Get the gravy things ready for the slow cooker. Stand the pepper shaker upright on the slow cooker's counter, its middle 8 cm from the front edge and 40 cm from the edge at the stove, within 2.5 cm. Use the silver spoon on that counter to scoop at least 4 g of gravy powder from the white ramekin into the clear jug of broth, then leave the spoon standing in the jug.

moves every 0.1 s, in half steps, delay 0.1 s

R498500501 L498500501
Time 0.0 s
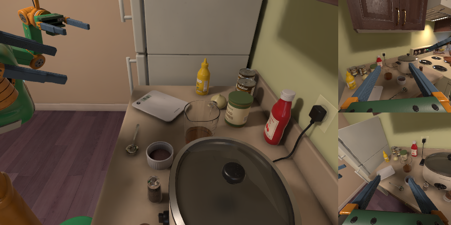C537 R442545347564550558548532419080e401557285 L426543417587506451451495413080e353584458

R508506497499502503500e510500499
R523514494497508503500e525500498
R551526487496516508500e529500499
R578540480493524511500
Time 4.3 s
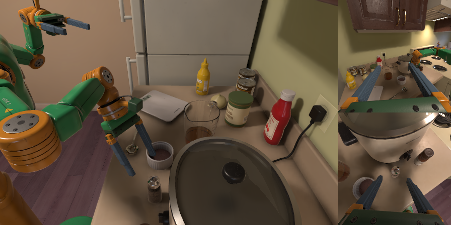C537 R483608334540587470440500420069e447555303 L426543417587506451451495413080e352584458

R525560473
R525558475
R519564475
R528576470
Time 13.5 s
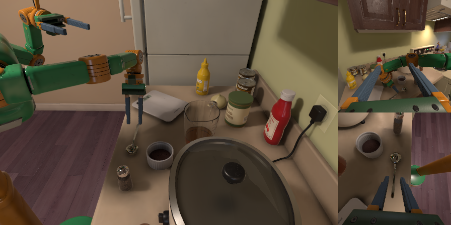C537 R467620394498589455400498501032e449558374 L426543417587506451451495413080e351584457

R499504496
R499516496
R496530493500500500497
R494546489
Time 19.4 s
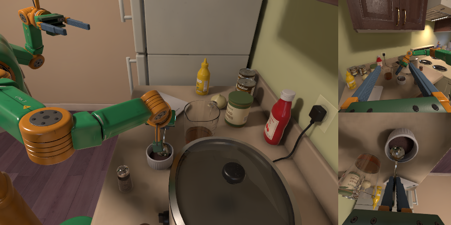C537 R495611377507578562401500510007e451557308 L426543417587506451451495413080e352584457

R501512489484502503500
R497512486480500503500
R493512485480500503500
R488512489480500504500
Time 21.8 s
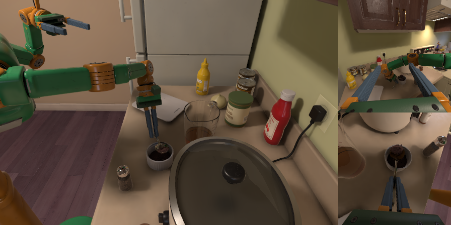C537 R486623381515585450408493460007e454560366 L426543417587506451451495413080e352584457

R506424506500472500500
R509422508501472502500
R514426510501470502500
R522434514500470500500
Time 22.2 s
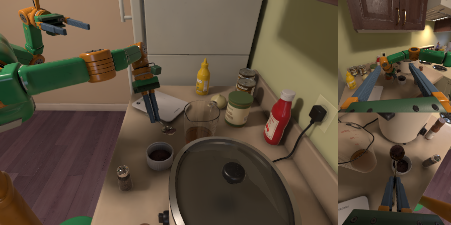C537 R488607383525585454419493442007e456551363 L426543417587506451451495413080e351584457

R531446517499468498500
R538458519499466498500
R547474520500464500500
R551488521502466499500
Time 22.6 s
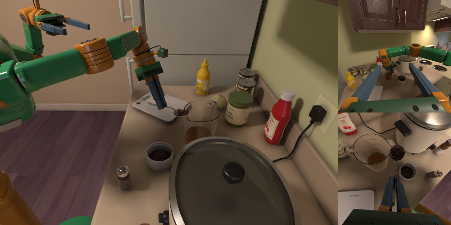C537 R495597387535585461434492425007e456545362 L426543417587506451451495413080e352584457

R554496522501468497500
R554500522501468497500
R544500517501474497500
R531500511501482497500
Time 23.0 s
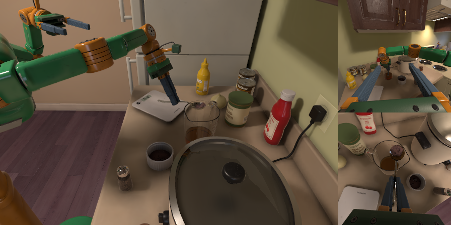C537 R506596392542586471453492412007e454545365 L426543417587506451452495413080e352584457

R514500504
hold
hold
hold
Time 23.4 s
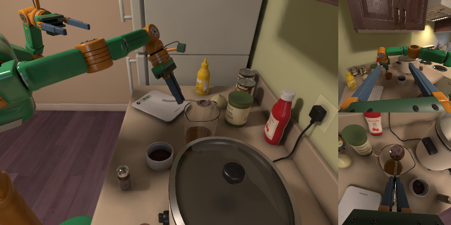C537 R509596393544586473458493409007e453546367 L426543417587506451451495413080e351584457

hold
hold
R496500493
hold
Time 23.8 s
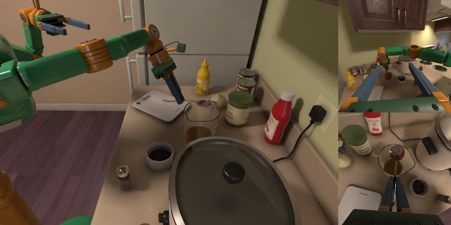C537 R509597393544586473458493409007e453546367 L426543417587506451451495413080e351584457

hold
hold
hold
R496498499509498497500
R496496501520498496500
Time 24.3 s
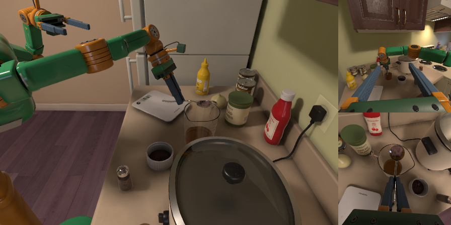C537 R509597393544586473458493410007e454546366 L426543417587506451451495413080e352584457

R498494501530498496500
R498494501536498494500e521484430
R496492501538498494500
R494492502539498496500
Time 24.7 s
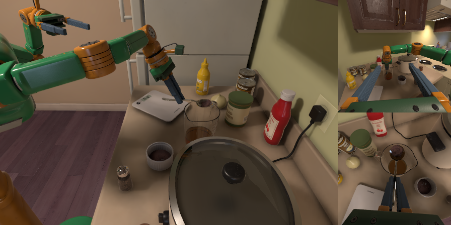C537 R510596394548587490460512409007e459543353 L426543417587506451451495413080e352584457

R495490504539498496500
R497490503540498493500
R497490503540498493500
R496492501538498494500
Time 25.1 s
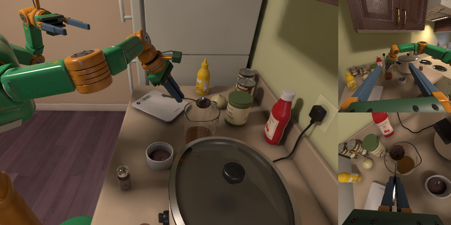C537 R509594394552584516462539416007e460544337 L426543417587506451451495413080e352584457

R496490501538498494500
R496490499538498494500
R496490499538498494500
R496492499540496493500
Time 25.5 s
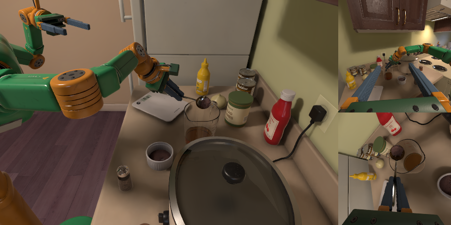C537 R509592395556573539466563430007e458548323 L426543417587506451451495413080e352584457

R496492499540496493500
R496492499538498494500
R495492497538498494500
R495492497538498494500
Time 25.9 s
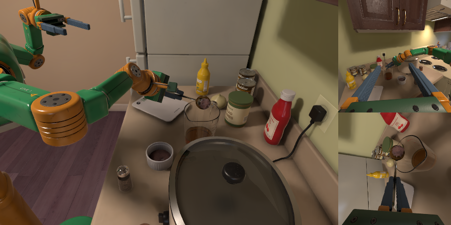C537 R509591395558556559471582451007e454553313 L426543417587506451451495413080e352584457

R493494498530498494500
R494496500522498497500
R496498499518498498500
R496498499518498496500e491524492 Le498500501
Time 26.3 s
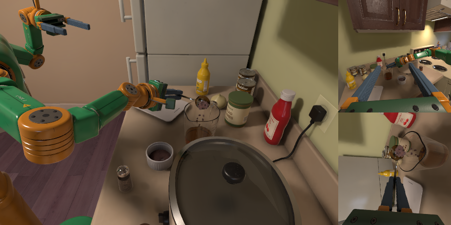C537 R509590394560539570475592470007e451556308 L426543417587506451451495413080e352584457

R492496503516498497500
R496496499514498497500
R497496499511500496500
R499498496511502496500
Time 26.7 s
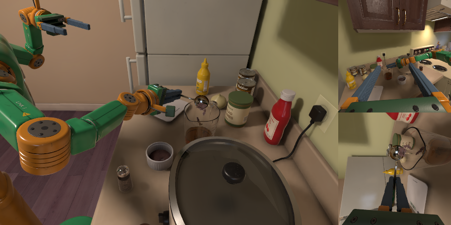C537 R509589395559530575477595481007e449561306 L426543417587506451451495413080e351584458

R499496496513502496500
R499496496514500497500
R499496496516500497500
R497494497523500494500
